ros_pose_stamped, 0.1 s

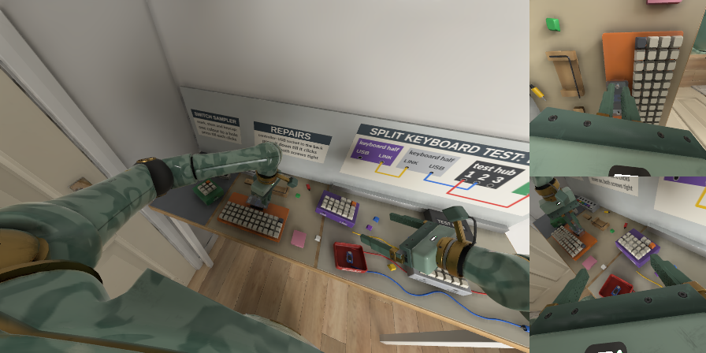R 423 -178 174, 51 64 -58, 78 -62 0, 110. L 474 157 66, 0 1 -100, -97 24 0, 13. Base. Head 21 47. Camera 117 28 599, 64 24 -73, 36 -93 0
right_pose: {position: {x: 0.4226, y: -0.1777, z: 0.1737}, orientation: {x: -0.799, y: -0.386, z: -0.414, w: 0.200}}
right_gripper: {position: 0.1095}
left_pose: {position: {x: 0.4735, y: 0.1575, z: 0.0659}, orientation: {x: -0.616, y: 0.788, z: 0.003, w: 0.001}}
left_gripper: {position: 0.0134}
base: {forward: 0.0000, left: 0.0000, turn_left: 0.000}
head: {pan: 0.363, tilt: 0.821}

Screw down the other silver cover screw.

left_pose: {position: {x: 0.4739, y: 0.1574, z: 0.0614}, orientation: {x: -0.616, y: 0.788, z: 0.003, w: 0.001}}
base: {forward: 0.0000, left: -0.0001, turn_left: 0.000}
head: {pan: 0.362, tilt: 0.821}
